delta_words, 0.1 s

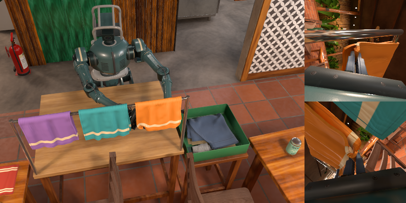R -26 1184 1040, 61 -25 -75, -46 66 -59, 6. L 143 1169 1071, 11 -44 -89, -25 -88 41, 5. Base. Camera 2242, 1 69 72, 100 -1 0

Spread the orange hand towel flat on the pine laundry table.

R left 1 up 1 away 4 tipaway 0 close 1 L left 1 away 4 tipaway 0 close 5 B500500500
